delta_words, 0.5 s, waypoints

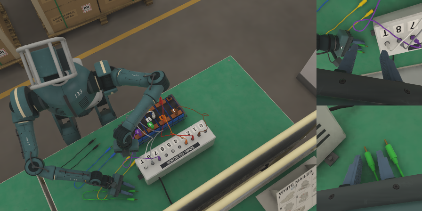R -213 1602 330, 81 56 -19, -22 0 -97, 29. L -200 1369 454, 2 100 -9, 100 -2 4, 44. Base. Camera 1617, -4 88 47, 100 4 0

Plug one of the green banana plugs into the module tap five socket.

R down 3 tipleft 1 close 29 L down 1 near 1 B500500500
